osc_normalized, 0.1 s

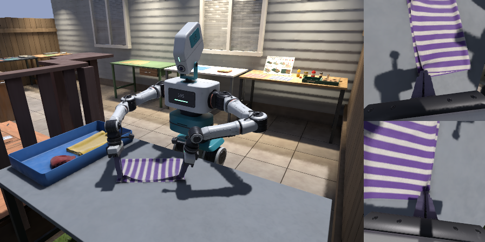R 629 -22 31, 8 18 -98, 77 62 17, 2. L 434 223 31, 0 -32 -95, -77 -60 20, 2. Base. Camera 1265 867 739, -74 -57 -37, -61 79 -1

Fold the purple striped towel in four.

[0.000, 0.000, 0.000, 0.000, 0.000, 0.000, 0.75, 0.000, 0.000, 0.000, 0.000, 0.000, 0.000, 0.75, 0.000, 0.000, 0.000]
